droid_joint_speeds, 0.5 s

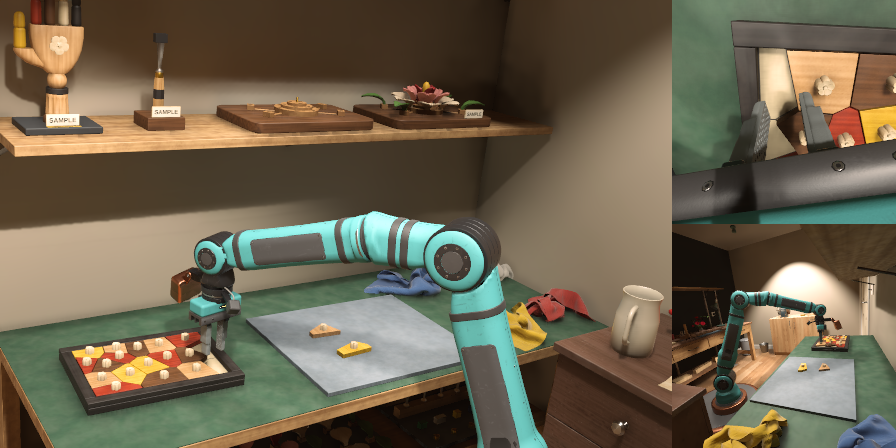R joints -27 16 92 0 71 16, 726 345 75, 0 0 -100, -19 98 0, 30. Camera -677 1107 896, 76 -58 -30, -58 -81 10

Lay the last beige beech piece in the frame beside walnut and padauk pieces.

[0.32, -0.08, 0.10, -0.02, -0.02, -0.09, 0.73]
